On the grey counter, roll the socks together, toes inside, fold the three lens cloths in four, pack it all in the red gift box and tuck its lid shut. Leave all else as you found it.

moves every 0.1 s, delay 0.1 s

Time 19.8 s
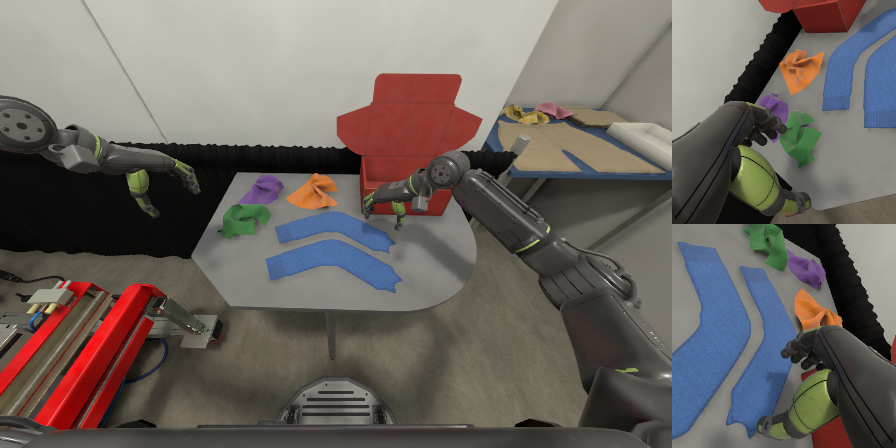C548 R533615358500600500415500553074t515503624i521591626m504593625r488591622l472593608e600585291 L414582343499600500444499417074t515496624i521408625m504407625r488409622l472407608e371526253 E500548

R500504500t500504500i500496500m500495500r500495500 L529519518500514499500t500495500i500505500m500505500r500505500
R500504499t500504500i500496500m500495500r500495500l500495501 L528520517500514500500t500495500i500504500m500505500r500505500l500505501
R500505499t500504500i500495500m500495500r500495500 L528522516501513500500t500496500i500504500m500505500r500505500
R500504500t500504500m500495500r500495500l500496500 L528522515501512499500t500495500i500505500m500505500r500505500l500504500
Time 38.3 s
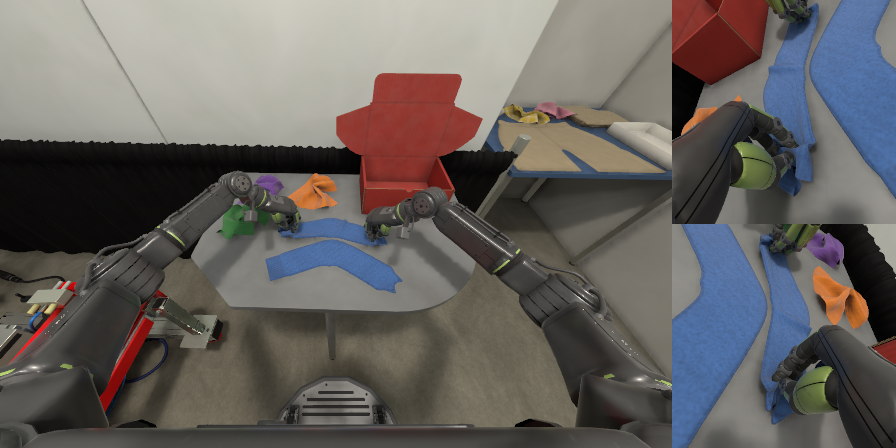C548 R531638360500600500417500555000t511551619i520553624m504558626r488551622l472552609e596595287 L462637372500600500407500464000t516450620i527441625m504443625r487447622l472446609e408587297 E500548

R496477492 L502478492
R497479486 L501480486
R497482480 L501481479
R497487476 L502486475
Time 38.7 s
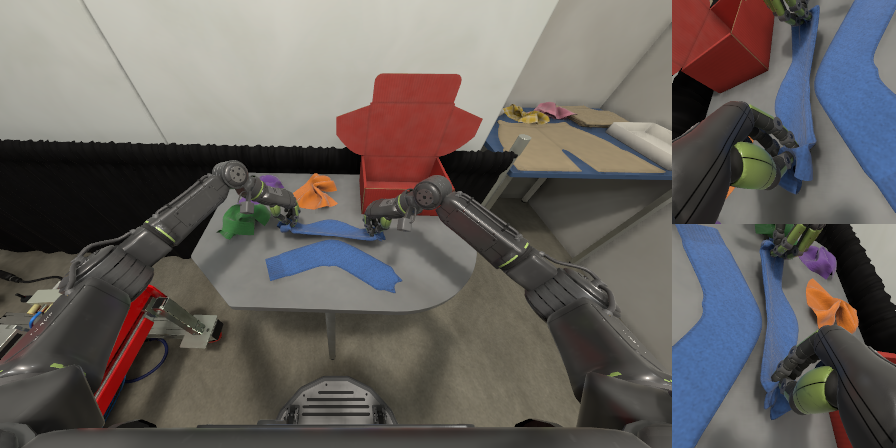C548 R529629357500600500417500555000t511551619i521553625m505558626r488551622l472552609e598592288 L462628369500600501407500464000t516450620i527441625m504443625r487447622l472446609e404585296 E500548

R498491475 L502491475
R498496476 L502496475
R498499477 L501499476
R498501475 L501501475
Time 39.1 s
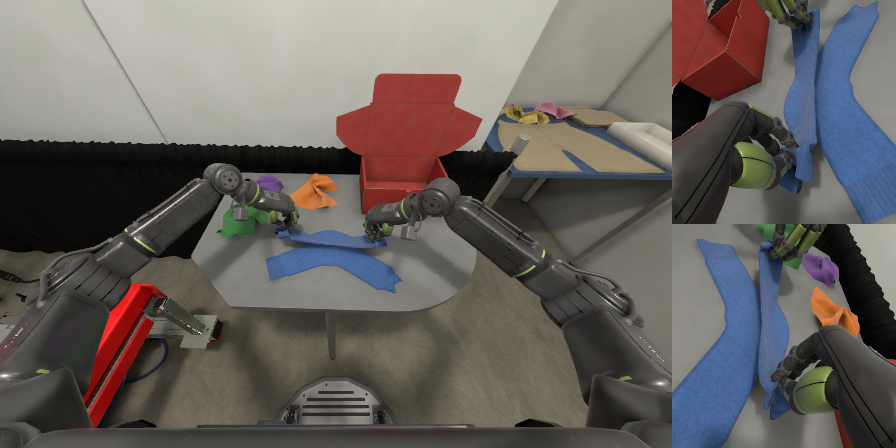C548 R528625347500600500417500555000t511551619i521553625m505558626r488551622l472552609e602592284 L463624358500600501407500464000t516450620i527441625m504443625r487447622l472446609e397585291 E500548

R498502475 L501502475
R499502480 L501501479
R500502486 L500501486e492498493
R500501492 L500501493
